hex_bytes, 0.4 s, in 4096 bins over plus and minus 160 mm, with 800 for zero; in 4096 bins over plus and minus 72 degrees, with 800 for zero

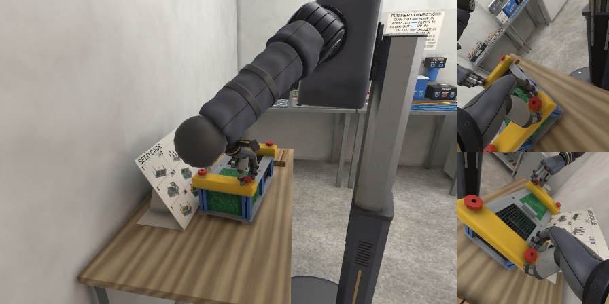R 9 466 1223, 0 100 0, -19 0 -98, 38, tips 15 20 124, 24 73 125, 6 73 126, -10 40 66, -22 39 60. L 48 466 844, 0 100 0, -61 0 -79, 38, tips 15 -19 124, 24 -72 126, 6 -73 125, -10 -40 66, -21 -39 60. Base. Camera 647, -1 40 92, 100 3 0

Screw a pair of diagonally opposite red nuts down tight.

800800800800800800A3A7FE82A7FE8007DD8008007DD802800800800800800800800800800800800800A438067C28027FC81F7FD800821800800800800800800800800800800
